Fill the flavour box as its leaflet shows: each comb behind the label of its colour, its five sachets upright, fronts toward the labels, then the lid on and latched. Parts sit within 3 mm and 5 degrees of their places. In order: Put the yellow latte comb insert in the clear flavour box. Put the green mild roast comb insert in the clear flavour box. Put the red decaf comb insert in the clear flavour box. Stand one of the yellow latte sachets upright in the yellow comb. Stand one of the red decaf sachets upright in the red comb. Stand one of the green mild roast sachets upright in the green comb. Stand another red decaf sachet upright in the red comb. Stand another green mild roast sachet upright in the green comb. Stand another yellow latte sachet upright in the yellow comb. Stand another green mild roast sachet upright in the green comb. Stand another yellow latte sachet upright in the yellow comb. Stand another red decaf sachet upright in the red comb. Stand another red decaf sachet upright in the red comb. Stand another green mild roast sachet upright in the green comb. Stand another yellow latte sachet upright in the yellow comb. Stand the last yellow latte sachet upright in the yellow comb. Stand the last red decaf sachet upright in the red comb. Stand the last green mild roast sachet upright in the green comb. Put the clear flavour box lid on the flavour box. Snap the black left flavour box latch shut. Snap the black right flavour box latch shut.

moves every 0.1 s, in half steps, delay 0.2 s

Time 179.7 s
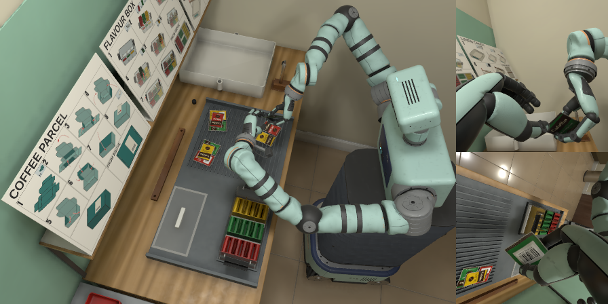C558 R548766454424564510529547417000t513535604i518545605m503546605e614718528 L540752441556558560525557422022t513478604i518443605m503443606e575774362

L504498499
R502498499500500500500
hold
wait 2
Rt502514495i498489495 L505496496
hold
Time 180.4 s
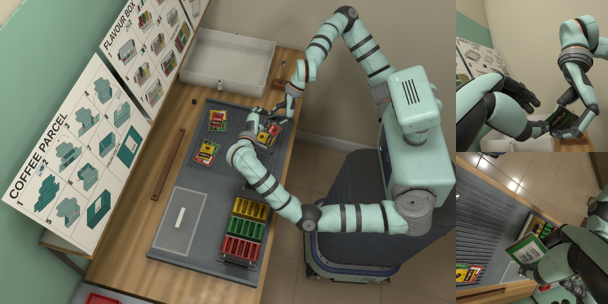C558 R548764453422563506535550421000t513535604i518545605m503546605e613718527 L541753442556558560524558422022t513478604i518443605m503443606e575775363

hold
L510500503499500503500t500498500i500501500m500502500
L519504510500498504500t500494500i500505500m500506500
L521510516
L522514518t500495500i500505500m500506500
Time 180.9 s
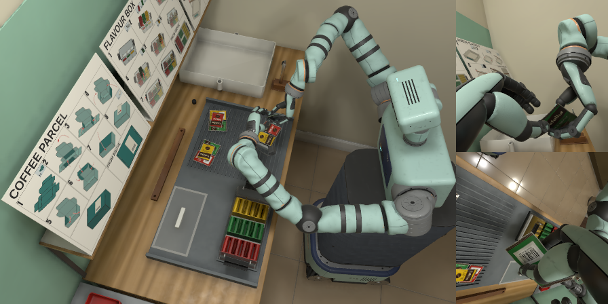C558 R548764453422563506535550421000t513535604i516545605m503546604e613718527 L543753443554559560524558422019t513477604i518444605m503445606e576777362

L516512513t500496500i500506500m500506500
L511506507t500496500i500506500m500506500
L507500502t500496500i500506500m500506500
Lt500496500i500506500m500506499
Lt500495500i500506500m500501499
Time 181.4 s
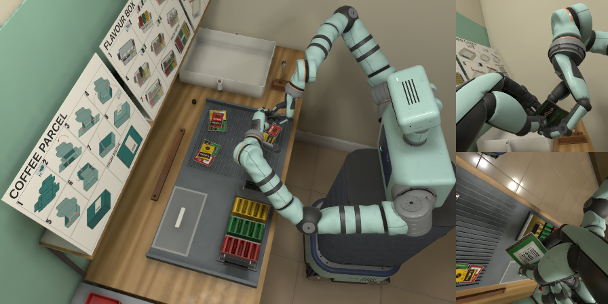C558 R548764453422563506535550421000t513535604i516545605m503546604e613718527 L546756446554559560524558422005t513470605i518452606m503453606e577780363

Lt500495500
Lt500496498i499504498m501503498
Lt501493497i499505498m501505499
Rt502511496i501492497m500496499 Lt501491496i499505497
R502494499t501504499i500497499m500498500 Li500504498m500503499
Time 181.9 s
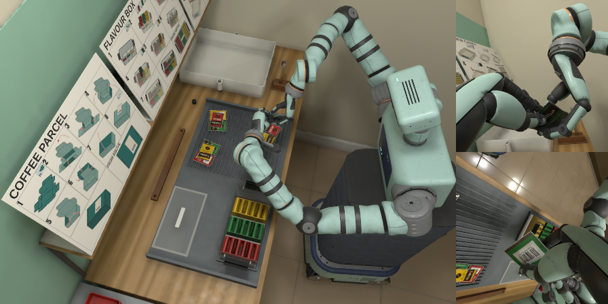C558 R548764453422563506535550421000t512535604i516545605m503546605e613718527 L546756446554559560524558422000t513468605i518457606m503455605e577780363

Rt500499500i500501500m500500499 L504496499t501491497i500503498
Rt500498500i499501500m500501499 Li500502499
Rt500498500i499502500m500502499
Rt500498500i499502500m500502500
Rt500494500i500506500m500506500
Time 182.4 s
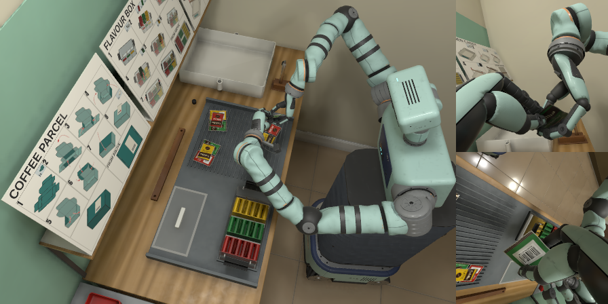C558 R548764453422563506535550421003t512532604i516547605m503548605e613718527 L546756447554559560524558422000t512469605i518459605m503457605e577780363

Rt500488500i501511500m500511500
Rt501483500i501516500m500515500
Rt501481500i501518500m500518500
Rt500483500i501516500m501515500
hold
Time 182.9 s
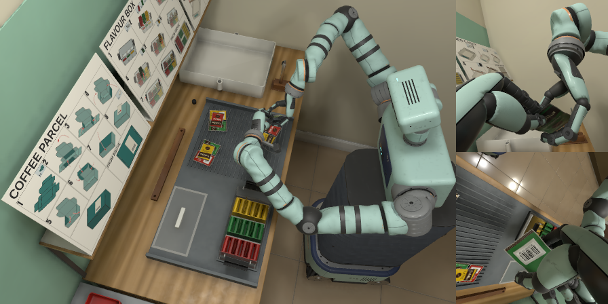C558 R548764453422563506535550421028t512520605i516560605m503561605e613718527 L546756447554559560524558422000t512469605i518458605m503457605e577780363

Ri501505500
Rt500497500
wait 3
R503496497 L502496499t502490497i500501499
R503494497 L502494499
hold
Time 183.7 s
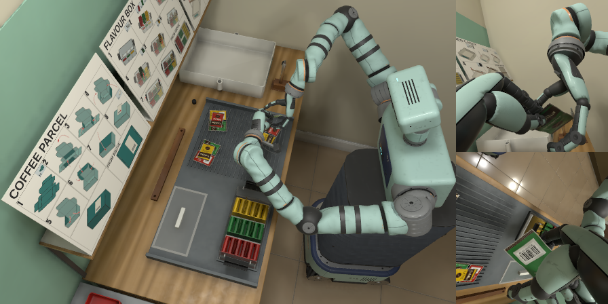C558 R548764453422563506535550421055t512505605i518573605m504573605e613718527 L546756447554559560524558422000t512469605i518458605m503457605e577780363

L503494497
R506498504 L499488492
R512502508 L493482486
R521510516 L479468472
R525516522 L468460454498498501500
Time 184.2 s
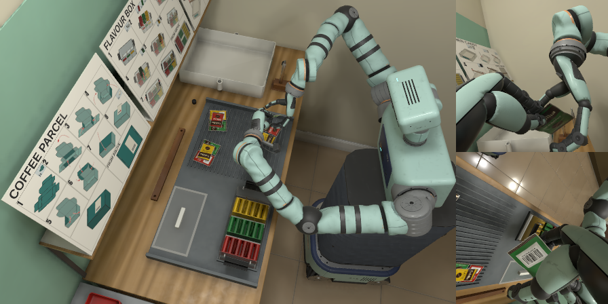C558 R549764454422563506535550421055t512505605i518573605m504573605e614718528 L545754445554559560524558422000t512469605i518458605m503457605e576778362

R526526524499504496500 L467474429489484500500
R522536526496510491500 L473500405478470500500
R510546520492522479500e498510505 L481520392469458497500
R497554514489532470500e483508494 L485532386464452496500
R492560514486536467500e475514490 L488540383463450497500
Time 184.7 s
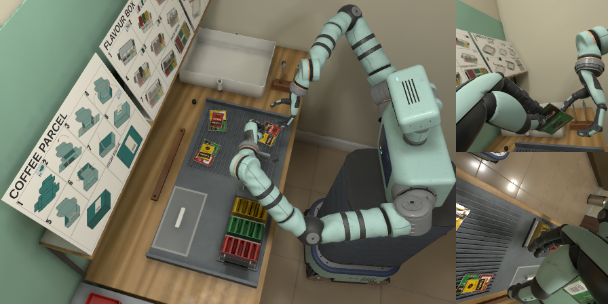C558 R554772461426567508533547418055t512505605i518573605m504573605e619721533 L537751428545566561537548421000t512469605i518458605m503457605e575773352

R490562514486536467500 L488542387462448495500
R492560518486538467500 L487542390462448495500e543482409
R492562518486538467500 L487546392460450496500e544480424
R490562519486536467500 L489552397460450496500
R490560519486536467500 L489558402460450496500
